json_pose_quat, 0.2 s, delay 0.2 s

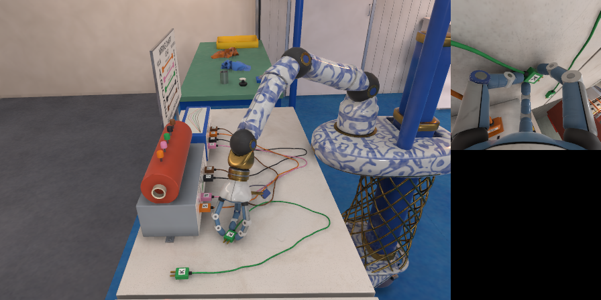R 558 472 860, 17 44 -88, 26 84 47, 27, tips 0 -13 134, 26 15 147, -19 11 147. Base. Camera 540 1116 1500, 3 -86 -50, -100 -1 -4
{"arm": {"position": [0.558, 0.472, 0.860], "rotation": [0.053, 0.148, 0.959, 0.237], "gripper": 0.027, "thumb": [0.000, -0.013, 0.134], "index": [0.026, 0.015, 0.147], "middle": [-0.019, 0.011, 0.147]}, "base": [0.000, 0.000, 0.000]}

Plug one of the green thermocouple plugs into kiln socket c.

{"arm": {"gripper": 0.004, "index": [0.007, 0.004, 0.141], "middle": [0.004, -0.002, 0.134]}}
